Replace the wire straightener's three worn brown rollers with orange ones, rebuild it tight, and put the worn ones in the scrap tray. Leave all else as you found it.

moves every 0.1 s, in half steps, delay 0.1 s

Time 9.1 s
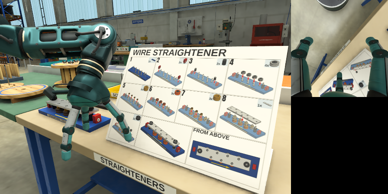C516 R459558367500600500552500585148t500416653i573542653m427542653e404491373

hold
R500494500
R500482500e500482500
R500464500e500464500
R500450500e500454500
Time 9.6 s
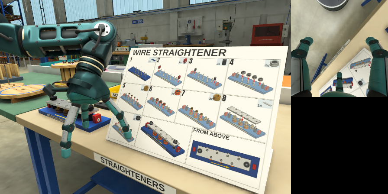C516 R459555367500600500552500585148t500416653i573542653m427542653e404490373

R498446500e498458500
R498450500e498458500
R500454500e500456500
R500460500e502454500
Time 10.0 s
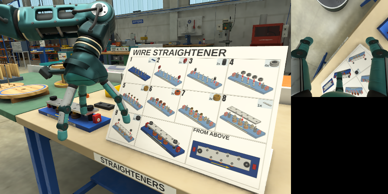C516 R459545367500600500552500585148t500416653i573542653m427542653e403481373

R500472500e502456500
hold
hold
hold
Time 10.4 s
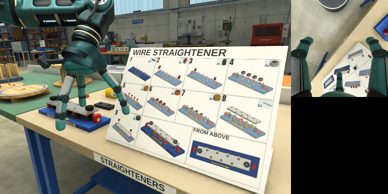C516 R459540367500600500553500585148t500416653i573542653m427542653e404473373

hold
hold
R502502502502494500500t500504500i496498500m504498500
R501504506504486498500t500510500i492495500m508495500
R501508510508474497500t500512500i490494500m510494500
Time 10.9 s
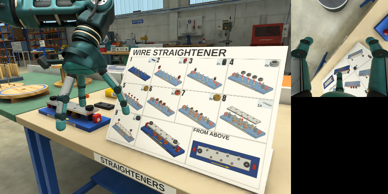C516 R459540367500600500551500586148t500417653i572541653m428541653e404473373

R500510514512462497500t500510500i491495500m509495500
R500512514514452498500t500507500i491495500m509495500
R499510512512444497500t500505500i491495500m509495500
R497508510509440495500t500505500i491495500m509495500
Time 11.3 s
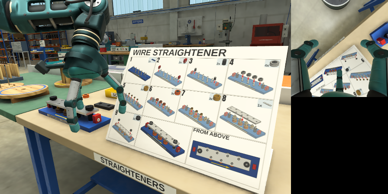C516 R460542370500600508529492595122t500431653i560534653m440534653e399478373

R493506505505438494500t500506500i491495500m509495500
R492502501502438496500t500507500i490494500m510494500
R490498497498440496500t500508500i490494500m510494500
R491496491495440493500t500508500i490494500m510494500
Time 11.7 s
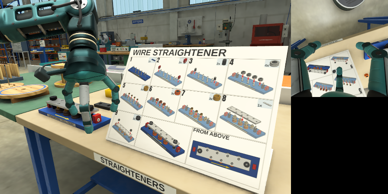C516 R458543371498599512486487598100t500438653i549528653m451528653e392485372

R489494489491442493500t500508500i490494500m510494500
R492492485487448494500t500508500i490494500m510494500
R492490485487454494500t500508500i489494500m511494500
R493492489491466495500t500511500i495497500m505497500
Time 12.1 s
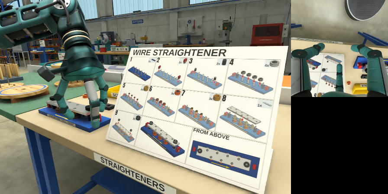C516 R457542369498600506448494585074t500448653i537521653m463521653e384491371

R497494494494480497500t500512500i495497500m505497500
R500498496496492500500t500513500i497498500m503498500
R500500498498498500500t500504499i493496498m507496498
Rt500515495i479488491m521488491
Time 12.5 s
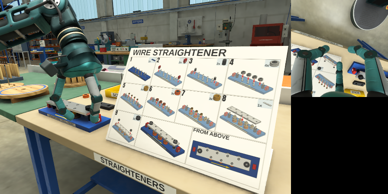C516 R456541367500600500434500575054t500462653i529517653m471517653e380493370

Rt500502499i498499499m502499499
R498500502t500510498i492495497m508495497
R490500515t500497502i511506504m489506504
R482502532
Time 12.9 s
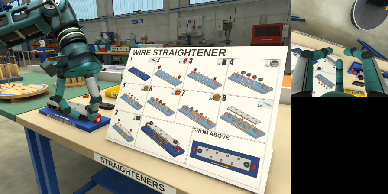C516 R456541367500600500434500575033t500470651i520511650m480511650e380493370

R468504557
R455504580500502500500
R445504593
R443504596
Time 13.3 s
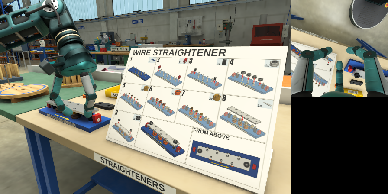C516 R450542377500600500434500575046t500469652i527516652m473516652e375495374

R443506596
R443506596502502502500
R443506594
R443506594500502500500
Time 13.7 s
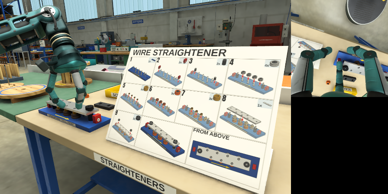C516 R438542397500600500435500576047t500468652i527516652m473516652e369497380

R445506597500502500500
R445504597
R445504597502502502500
R443504594
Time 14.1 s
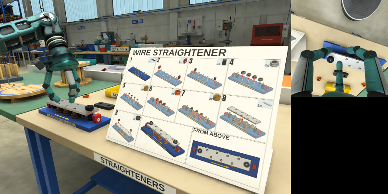C516 R427544417501600499436501577047t500468652i527516652m473516652e366496388

R445504595
R445504595502502500500
R443506596
R443506596500502500500
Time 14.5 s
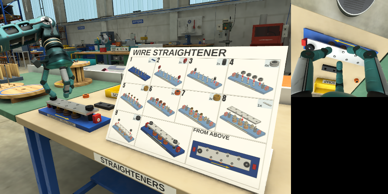C516 R416545436500600500437500577047t500468652i527516652m473516652e364493398

R445504595500502502500
R450504587
R460506566
R475506544
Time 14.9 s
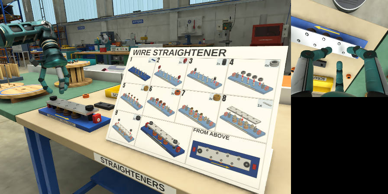C516 R404546455500600499438501578047t500468652i527516652m473516652e363486411

R488504519
hold
R500500500
hold
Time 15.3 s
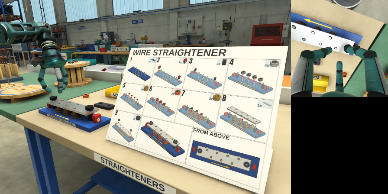C516 R401547461500600500438500578047t500468652i527516652m473516652e362483415

hold
B500500499
B500500491
B500500477
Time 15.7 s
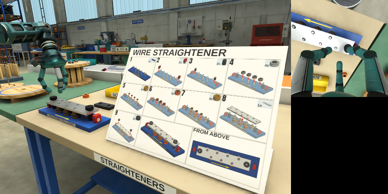C516 R401547461500600500438500578047t500468652i527516652m473516652e362483415

R502500498500502500500 B500500459
B500500444
R504500496 B500500433
B500500427
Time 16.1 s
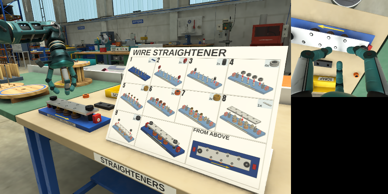C516 R415547451500600500449500586047t500468652i527516652m473516652e369482412

B500500427
B500500431
B500500441
B500500453
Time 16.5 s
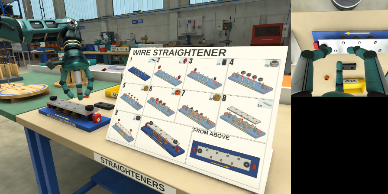C516 R434547431500600500467500594047t500468652i527516652m473516652e382483402

B500500469
R498500502
R498500504
hold
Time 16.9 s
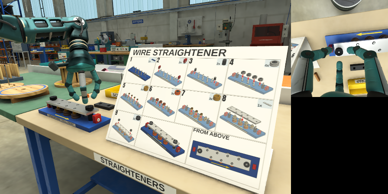C516 R440547423500600500474500597047t500468652i527516652m473516652e387483396

hold
hold
hold
hold
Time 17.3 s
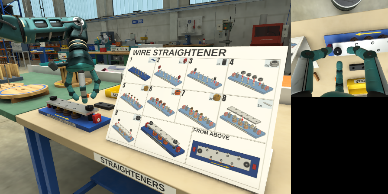C516 R440547423500600500474500597047t500468652i527516652m473516652e386483396

R510514499
R516528500
R516536500
R510534501
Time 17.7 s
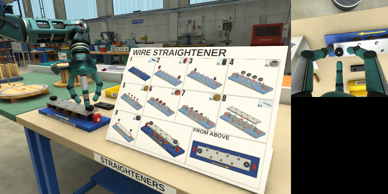C516 R442550423500600500474500597047t500468652i527516652m473516652e388481397

R504532500
R500526500
R500516500
R500506500
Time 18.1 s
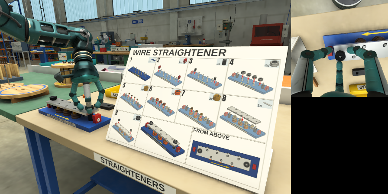C516 R442556423499600500474500597047t500468652i527516652m472516652e391478399

hold
hold
R502498498508500503500i501500501
R500490496518506504500
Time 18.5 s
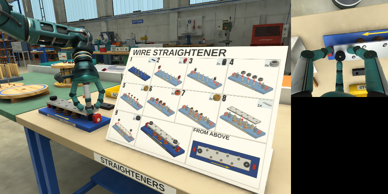C516 R442556423499600500474499597047t500468652i527516652m472516652e391477399

R500490496514530502500
R498494498506558501500
R500498502502586500500
R500500502500606500500
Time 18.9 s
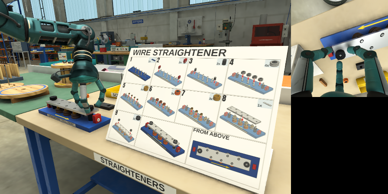C516 R442555423500600509501491600047t500468652i528516653m472516652e392479396

R500498500500616500500
R498498500500618502500
R498498498500618502500
R500496498500614500500
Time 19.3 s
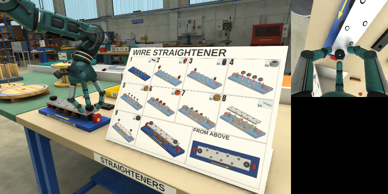C516 R442555424506600506573491568047t500468652i528516653m472516652e401468398

R500500498500600500500
R498502500500578502500
R500500500500546502500
R500500500502518500500
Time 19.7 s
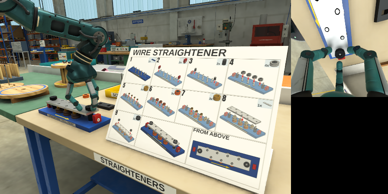C516 R442555423508600500599492511047t500468652i528516653m472516652e403469394

hold
hold
hold
R500498502500498498500
R502498504498494498500
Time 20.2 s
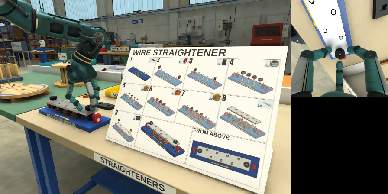C516 R442555423509600501599491507047t500468652i528516653m472516652e402471393

R500500504498478498500
R502500502500462500500
R500500500500452500500
R500498500500452500500
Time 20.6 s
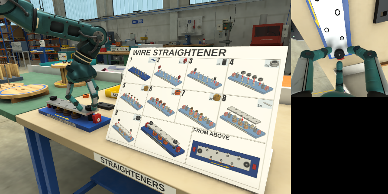C516 R442555424509600502597490521047t500468652i528516653m472516652e403470394

R498500500500470500500
R498500500500488500500
hold
hold
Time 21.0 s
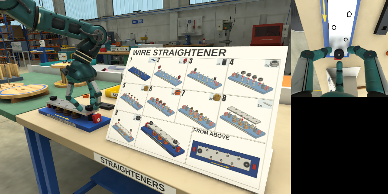C516 R442555424509600504590490542047t500468652i528516653m472516652e403468396

Rt500502500i497498500m502499500
Rt500504500i495497500m504498500
hold
R500500500500498500500t500504500i495497500m504498500
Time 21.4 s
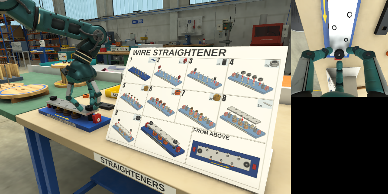C516 R442555424509600504590490542041t500471652i525514653m475515652e403468396

Rt500504500i495497500m504498500
R502500500500498500500t500504500i495497500m504498500
Rt500504501i495497500m504498501
R502498500500498500500t500504501i495497500m504498501
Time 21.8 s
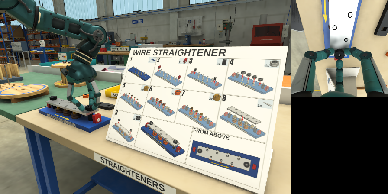C516 R442555424509600504590490543031t500476652i520511653m479512652e403468397

Rt500505500i499500500m504498500
R500500500500494500500t500500499m506497499
R500500498500470500500t500503499i496498499m503498499
R500500500500438500500t500515494i480489490m517490491
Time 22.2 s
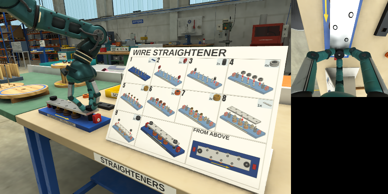C516 R443555424508600505588490547027t500477653i519511653m482510653e404467397

R500502500500408500500t500525487i469482479m528484481
R500502500500390500500t500525486i468481477m529484479
R502500500500380498500t500527485i466480474m531482477
R502500500500378498500t500529483i463478470m534480473
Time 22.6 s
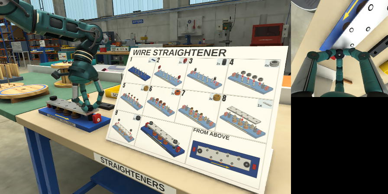C516 R443555424503600509540490591022t500480652i517510653m484509652e400470398

R502500500500378498500t500532480i460477465m537479468
R502500500500378498500
R500500500500378498500
R500500500500378498500m537479469
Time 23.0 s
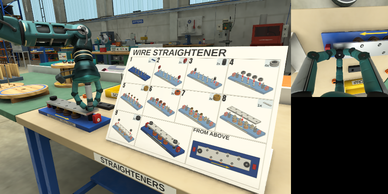C516 R443555424495599509457490590022t500481652i517510653m484509652e389482394

R500502500500380500500
R500502500500380500500
R500502500500378500500
R500502500500380498500
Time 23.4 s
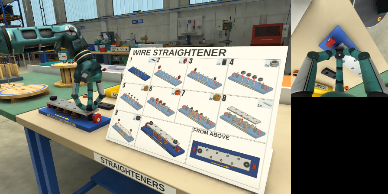C516 R443555424490599502404490527022t500481651i517510653m484509652e381490388

R500502500502396498500
R500502500502418500500
R502502498502452500500
hold
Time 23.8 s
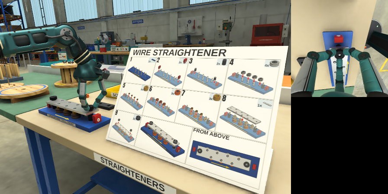C516 R443555424492600496408491461022t500481651i517510653m484509652e377494382

Rt500530481m538479468
R502502498500500502500m538480468
Rm538480468
Rm538480468
Rt500524487i468481476m531484478
Rt500508496i488493494m512494494
R502500498500506502500t500499500i500500501m500500501
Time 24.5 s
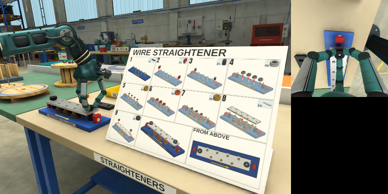C516 R443555424492600496410491457022t500481651i517510653m483510652e377494381

R502500498500532502500t500499500i501500500m499500500
R500502498500560502500t500499500i501501500m499500500
R500502498500590502500t500498500i501501499m500500499
R498502500498610502500t500495500i505503499m496502499
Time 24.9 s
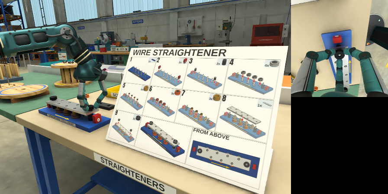C516 R443555424490600499402490483028t500478652i519511653m480511653e378494382

R500502500498618500500t500493500i506503499m495503499
R500500500498618500500t500496501i504502500
R500500500500620500500m498501500
R498498500500620500500
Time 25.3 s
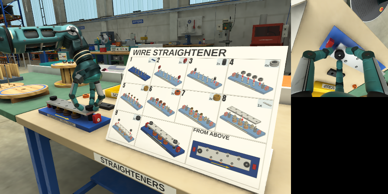C516 R443555424492599506421490561039t500472652i524514652m476514652e382489389

R498500500498620500500
R500500500498620502500
R500498500500618502500
R500498500500618500500
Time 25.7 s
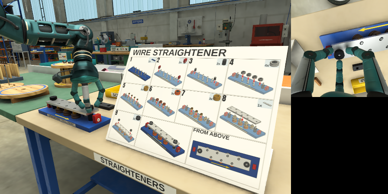C516 R443555424499600510493490599039t500472653i524514653m476514652e390480396

R498498500500618500500
R500498498500620502500
R500498500500620502500
R500498500500620500500
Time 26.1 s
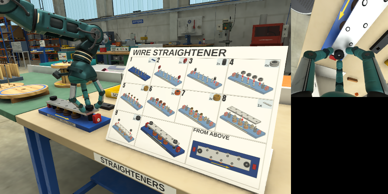C516 R442555424507600507569490572039t500472653i524514653m476514652e400469398

R500500500500618500500
R498502498502618500500
R500500500502620500500
R500500500502620500500
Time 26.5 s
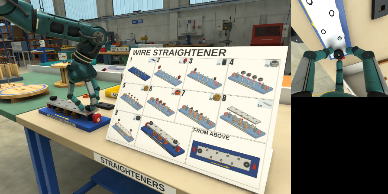C516 R442555424510600499599490497039t500472653i524514653m476514652e402471393

R502500500500620500500
R500502500500618500500
R500502500500618500500
R500500500502620498500
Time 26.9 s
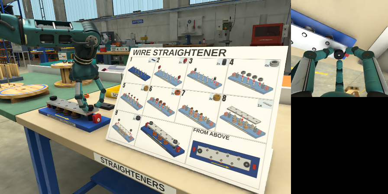C516 R443555424506599492564490424039t500472653i524514653m476514652e395482386

R500500500502620498500
R500500500500618500500
R500500500500618500500
R500500500500616498500
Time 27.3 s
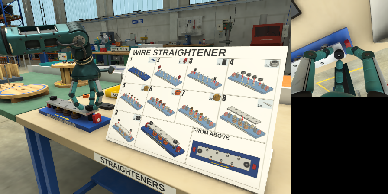C516 R443555424498599490486490401039t500472653i524514653m476514652e385490381

R500502500500602498500
R500500502500580498500
R500500500500548500500
hold
